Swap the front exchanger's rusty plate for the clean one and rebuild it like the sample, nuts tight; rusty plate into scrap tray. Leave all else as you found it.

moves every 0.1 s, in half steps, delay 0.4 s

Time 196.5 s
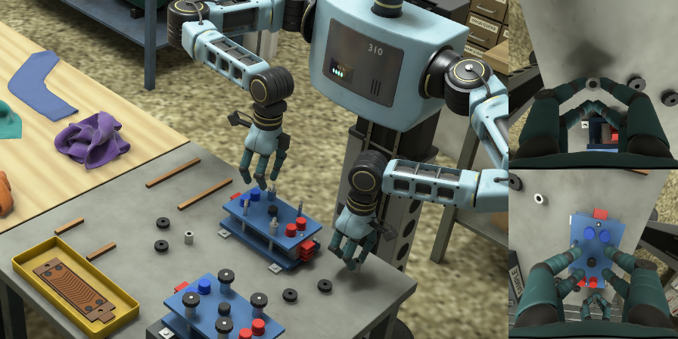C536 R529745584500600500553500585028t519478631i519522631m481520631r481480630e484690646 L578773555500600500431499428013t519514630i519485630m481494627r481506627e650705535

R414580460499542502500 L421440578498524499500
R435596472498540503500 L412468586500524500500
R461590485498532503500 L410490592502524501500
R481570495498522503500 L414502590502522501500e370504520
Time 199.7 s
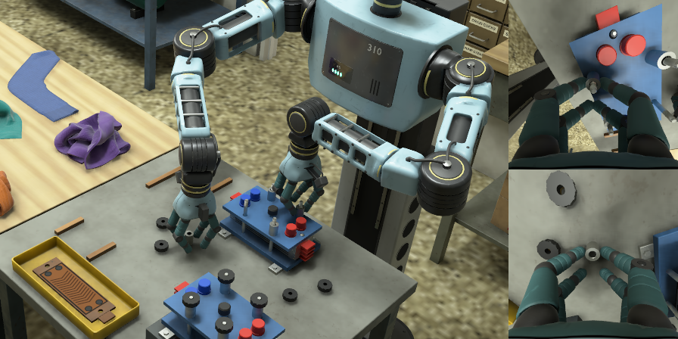C536 R495777566500600500589500545019t519482631i519517631m481517631r481482631e489705641 L549761583500600500411500455013t519515630i519485630m481494628r481506627e609706536

R500482503r500507497 L496428451498504499500t500507501i500493501m500485503r500514503
R502462501m500493497r500507497 L492460413498508499500r500511502
R503430500 L491488386500510500500t500503500i500496500m500492501r500508501
R507402501 L491502376500510500500
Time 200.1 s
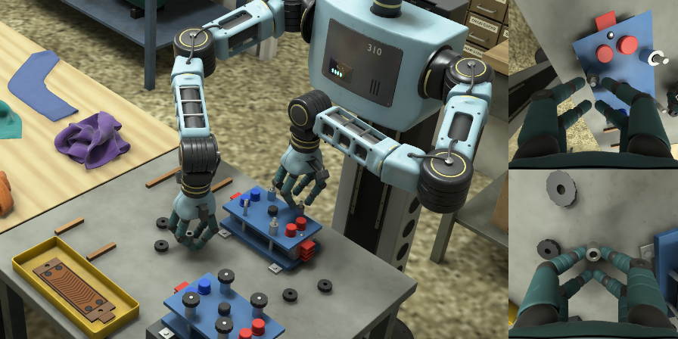C536 R495778566500600500589500545013t519486630i519515631m481506628r481493628e489705641 L549755583500600500411500455023t519520630i519480630m481489628r481511628e609704535

R516380505 L491512376499510502500
R531374509 L490522380497510500500
R560388514 L491544389497510500500
R588414521e501458493 L494566401497510500500
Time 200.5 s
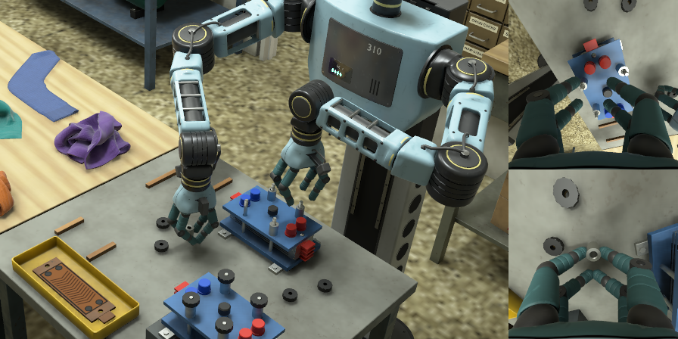C536 R495774567500600500589500545013t519486630i519515631m481506628r481494628e488702642 L548746573500600500409500458035t519526631i519475631m481476631r481524631e614699533

R613450525 L495590425499510502500
R620480526 L498600448499508502500
R602506522 L499592472497508500500
R575518518 L501572488
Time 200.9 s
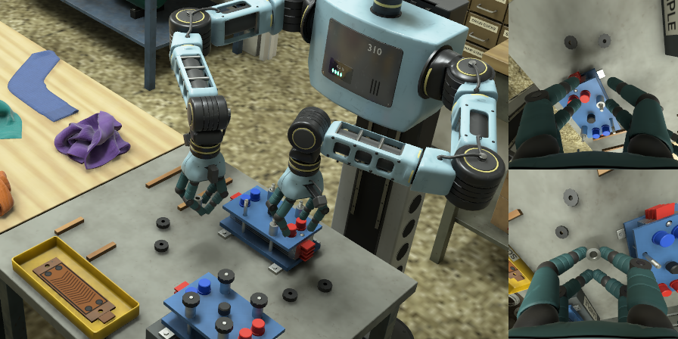C536 R500751567500600499589501545013t519486630i519515631m481506628r481494628e486693643 L546750549500600500407500464038t519527631i519473631m481474631r481526631e620699532

R543516513 L501542498
R519508508 L500518503499502502500
hold
hold
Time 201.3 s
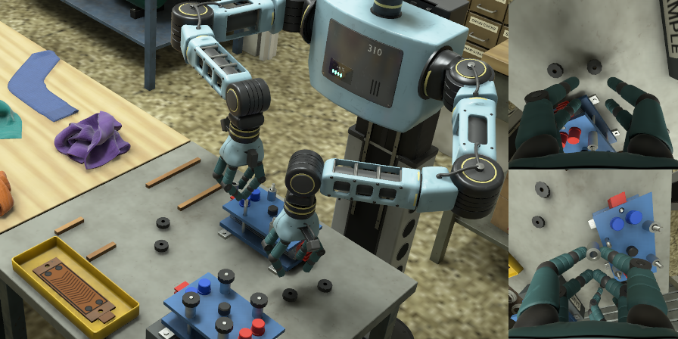C536 R519746571499600499589501545013t519486630i519515631m481506628r481494628e487690641 L545765538501600501405501469038t519527631i519473631m481474631r481527631e621705532

hold
hold
hold
hold
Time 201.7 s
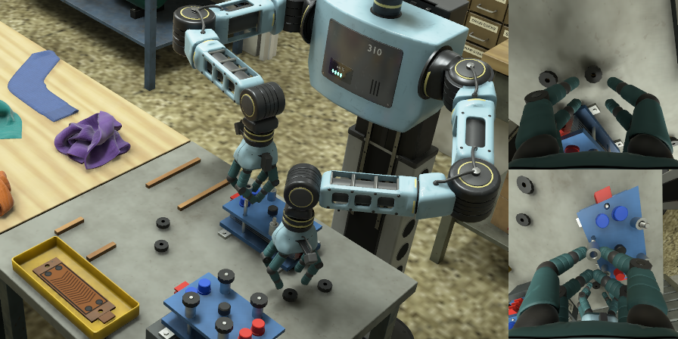C536 R524748572500600500589500545013t519486630i519515631m481506628r481494628e488691640 L545771537500600500404500471038t519527631i519473631m481474631r481527631e621707533

hold
L500498503
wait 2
R500510503 L500510503
R498524503 L500522503
R498542503 L502534504
R500552503 L500538503
R500554503 L500534503
R500546503 L500526503t500495500i500505500m500505500r500496500
R500530503 L500514503
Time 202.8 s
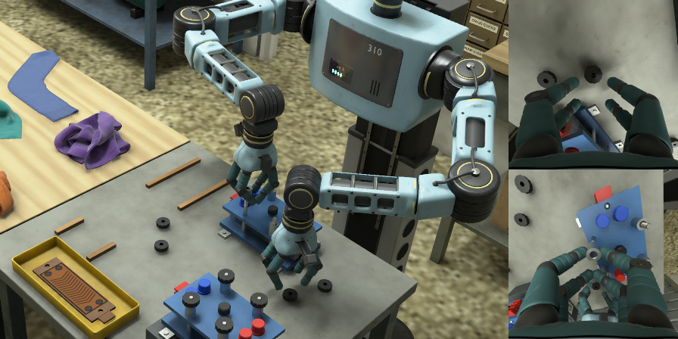C536 R524750572500600500589500545013t519486630i519515631m481506628r481494628e488692640 L545772537500600500404500471038t519527631i519473631m481474631r481527631e621707533

R500516503t500507498i500487496m500495498r500505498 Lt500495500i500505500m500505500r500496500
Rt500502499i500496498m500498499r500502499 Lt500495500i500505500m500505500r500496500
R500496503t500499500i500501500m500501500r500499500 Lt500496500i500505500m500504500r500496500
R500480503t500497500i500503500m500503500r500497500 Lt500499500r500496500
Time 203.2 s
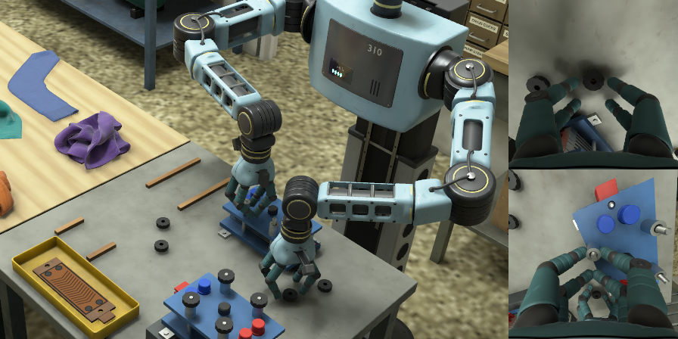C536 R524759572500600500589500545013t519486630i519515631m481506628r481494628e489696640 L545779538500600500404500471036t519526631i519474631m481474631r481526631e620710534

R500460503t500495500i500505500m500505500r500495500 Lt500497499i500506498m500505499r500495499
R500432503500498500500t500493500i500507500m500511502r500490502 Lt500492497i500512496m500510496r500490497
R492414504500494500500m500512502r500489502 L502496501t500489496i500516494m500514494r500487495
R461430510500480500500t500493500i500507500m500515502r500486502 L502484501t500489496
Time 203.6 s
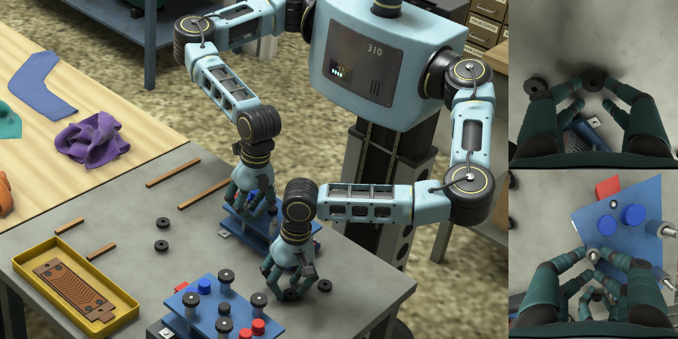C536 R524761572500600500589500545015t519485631i519516631m481506628r481493628e489697640 L545779538500600500404500471026t519521631i519478631m481479631r481522631e620710534

R424462516500464500500r500489501 L502466501t500488496i500517494m500508497r500492497
R396492522500452500500m500508501r500492501 L500438503500498500500
R386506525500448500500 L498416503500488500500t500489497r500497499
R387518528500446500500 L492404504500454500500t500490497m500502500r500498500e491462493
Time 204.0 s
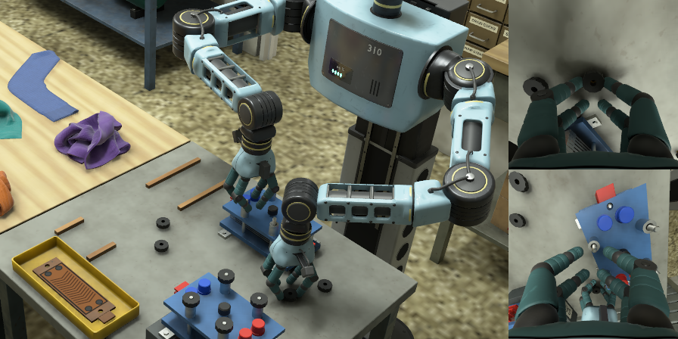C536 R524751572500600500589500546028t519478631i519522631m481515629r481485629e488693640 L545779537500600500404500471023t519519631i519480631m481489628r481512629e620710534

R391526526502446501500 L486404504501416498500i500515495m500501500r500499500
R399544525500446503500r500499500 L480410510501390498500t500491497i500514495m500499500r500501500
R409562522499448502500 L477418520501380498500t500492498i500513496m500498501r500502501
R428582520499448502500 L474430533500376500500t500493498i500511496m500497501r500503501
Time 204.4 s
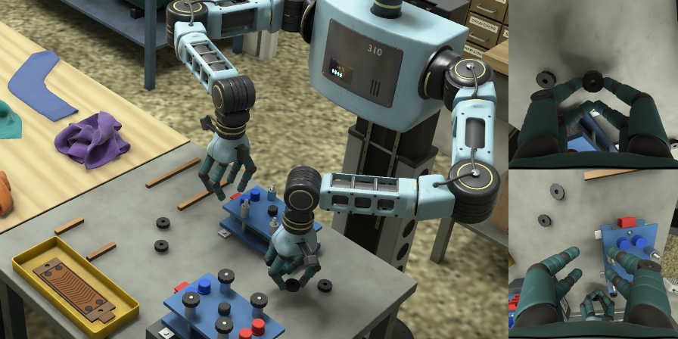C536 R508747575500600500575500567037t519474631i519527631m481526631r481474631e483691648 L545770537500600500405499469023t519519630i519480631m481494626r481507627e621707533

R450592519499450502500 L473446547500376500500
R473584515499458502500 L474466559500376500500t500493498i500511497m500498501
R490566510499470502500 L475482564500376500500
R499538504 L477494568500376500500t500492498i500512496m500501500r500499500
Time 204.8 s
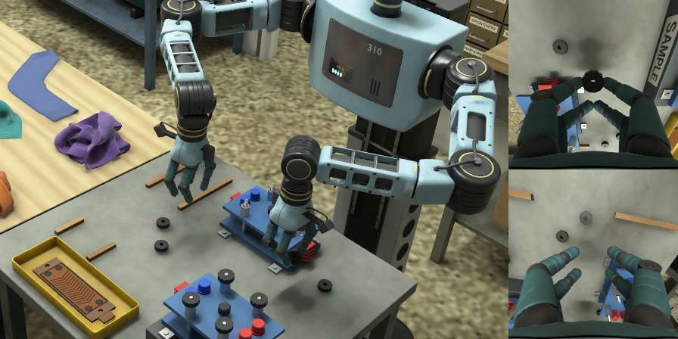C536 R490754579501600500549500587038t519473631i519527631m481526631r481473631e480694655 L542754539500600500438500422023t519519631i519480631m481493627r481509627e618701532

L481504566500378500500i500513496
L487512559502392501500
L493518545502414501500t500493498i500512496m500499500r500501500
R502498501 L499514527502446501500t500494499i500510497m500498501r500502501
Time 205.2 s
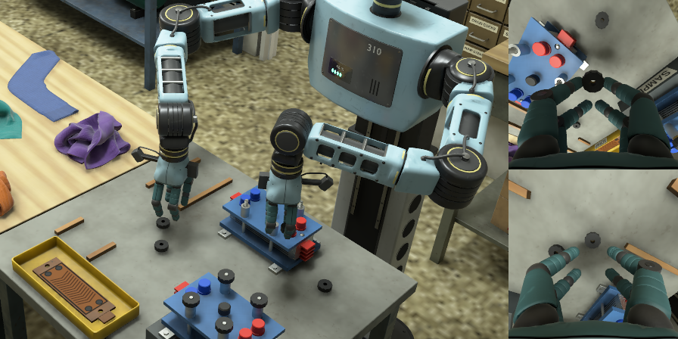C536 R483768581501600500525500597038t519473631i519527631m481526631r481473631e480700657 L537747548500600499508499400023t519519631i519480631m481491628r481511628e612701534

Lt500495499i500509497m500497501r500503501
L502502504m500497501r500503501
Lt500496499i500507498m500496501r500504501
Li500506498r500504501
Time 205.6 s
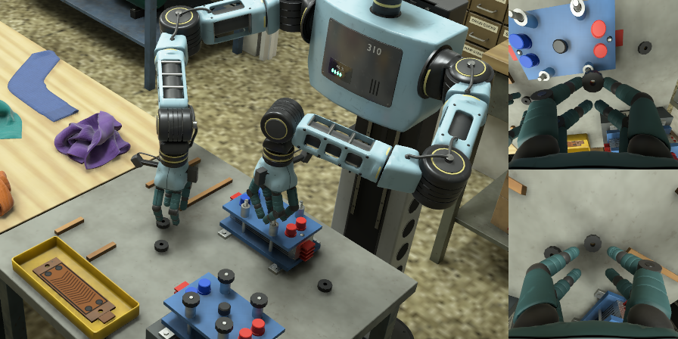C536 R483771582500600500523500597038t519473631i519527631m481526631r481473631e480700657 L534749558500600500568500426023t519519631i519480631m481492628r481510628e606703536

Lm500497501
Lt500495498i500508498m500500501r500500499
L503498500t500494498i500511497m500503499r500497499
R503498500 Lt500493497i500512496m500505498r500495498
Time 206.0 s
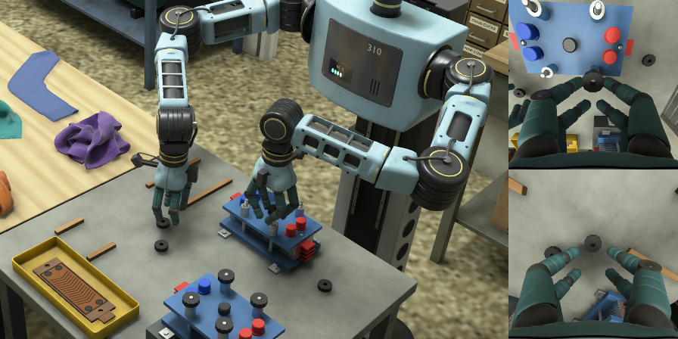C536 R483771582500600500523500597038t519473631i519527631m481526631r481473631e480700657 L534750559500600500576500434024t519520631i519480631m481489629r481513629e606704536

Lt500492498i500514496m500506498r500495499
Lr500496499
Lt500492498i500514495
Li500513496m500500499
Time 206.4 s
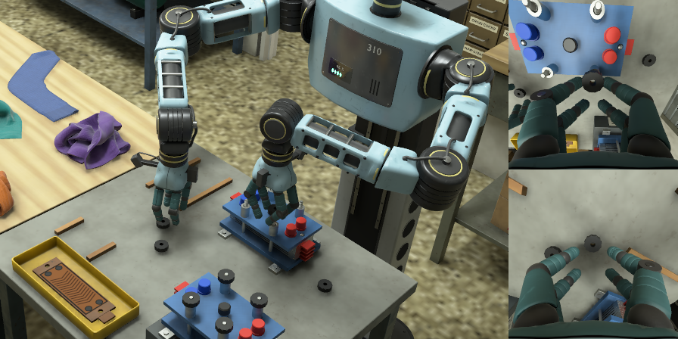C536 R483771582500600500523500597038t519473631i519527631m481526631r481473631e480700657 L534750559500600500575500434024t519519631i519479631m481487630r481514629e606704536

Lt500494498i500510497m500497501r500503501
R503506502 L503506500500496500500t500496499i500507498m500494502r500506502
R503516502500498500500 L502516497500490500500t500497499i500506498m500493502r500507502
R503528502 L504526495500484500500
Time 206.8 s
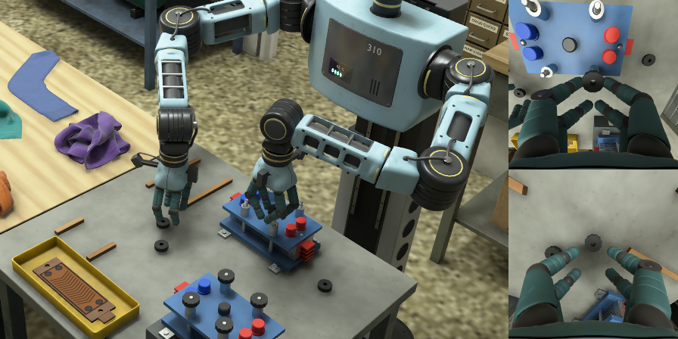C536 R483770581500600500523500597038t519473631i519527631m481526631r481473631e480700657 L534750559500600500575500434023t519519631i519480631m481493627r481509628e606704536

R502536501 L505530497500482500500t500495498i500508497m500499500r500501500
R502536501 L503526500500500500500t500492497i500512496m500505498r500495498
R502532501 L499516504500534500500t500488496i500517494m500511496r500489496
R502520501t500504500i500495500m500496500r500504500 L493504512500574500500t500487496i500521493m500513495r500487495
L491500518500610500500i500521492
